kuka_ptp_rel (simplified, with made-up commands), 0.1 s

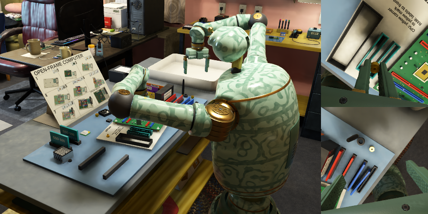R joints 5 129 8 111 -80 88 -139, 431 -395 999, 0 0 -100, -71 -71 0, 110. L joints 116 30 -96 105 -114 106 74, 484 104 914, 0 1 -100, 54 -84 0, 15. Torso joints 195. Base. Camera -182 1174 1595, 42 -80 -44, -88 -47 2

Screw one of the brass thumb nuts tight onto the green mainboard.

R: PTP_REL {A1 0.00, A2 0.04, A3 0.04, A4 0.04, A5 0.01, A6 0.00, A7 0.06}
L: PTP_REL {A1 -1.45, A2 -2.22, A3 1.31, A4 1.27, A5 -1.34, A6 0.58, A7 10.54}
L: GRIP(0.0)
